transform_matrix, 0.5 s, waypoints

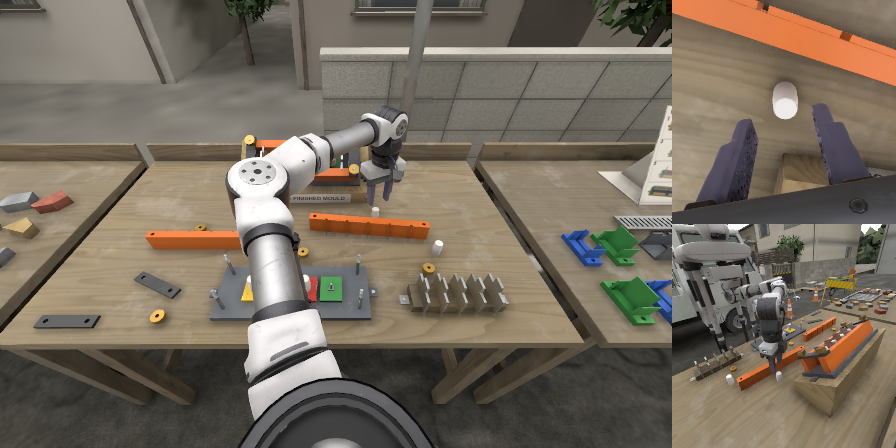R 844 -122 85, -1 0 -100, -42 91 1, 42. Base. Head 0 45. Camera 251 0 573, 71 0 -71, 0 -100 0
matrix: -0.909 -0.417 -0.006 0.844 -0.417 0.909 0.004 -0.122 0.003 0.006 -1.000 0.085; gripper: 0.042
base: 0.000 0.000 0.000
head: 0.000 0.786

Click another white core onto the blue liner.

matrix: -0.907 -0.422 -0.008 0.848 -0.422 0.906 0.010 -0.121 0.003 0.012 -1.000 0.020
